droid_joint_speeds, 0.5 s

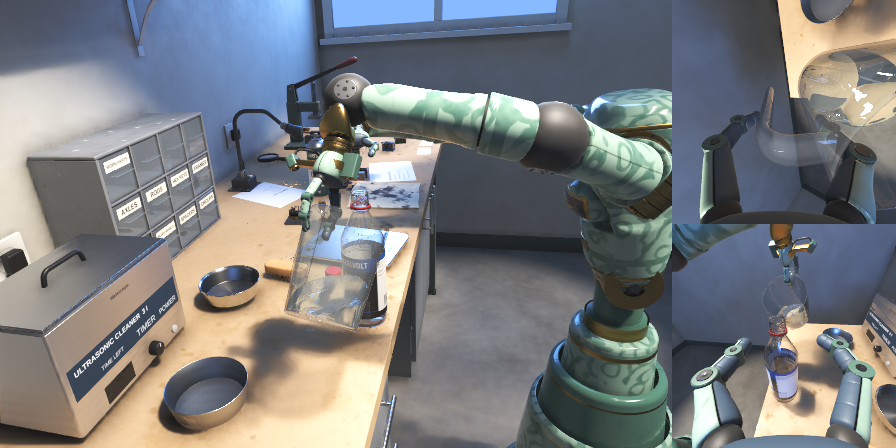R joints 100 -15 -45 7 128 -82 10, 516 155 277, -17 98 -12, 98 18 0, 52, tips 0 -32 96, 0 31 97. L joints -46 135 55 55 -102 91 -105, 494 457 271, 16 59 -79, -21 -77 -61, 40, tips 0 29 96, 0 -22 96. Torso joints 336. Camera 312 976 519, 26 -88 -41, -96 -25 -7

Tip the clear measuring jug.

[0.00, 0.00, 0.00, 0.00, 0.00, 0.00, 0.00, 0.37, 0.000, 0.000, 0.000, 0.000, 0.000, 0.000, -0.06, -0.15, -0.01, 0.09, 0.12, 0.28, 0.59, 0.70, 0.000, 0.000, 0.000, 0.000, 0.000, 0.000, -0.001]
